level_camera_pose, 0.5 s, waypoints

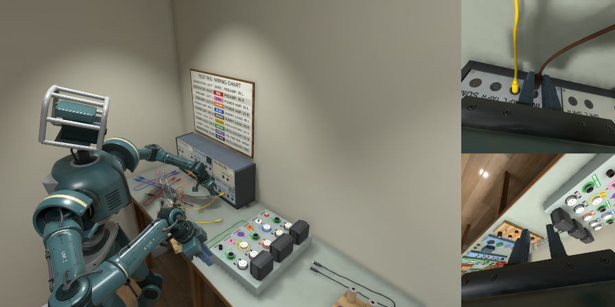R -88 714 673, 49 87 8, -16 0 99, 29. L -123 917 1345, 30 92 25, -64 0 77, 13. Base. Camera 1779, -1 44 90, 100 2 0
R478679418549587508484500599029 L469729586530592525436500577013 B500500500

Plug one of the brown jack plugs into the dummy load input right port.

R478678418 L471729588530592525436501577000
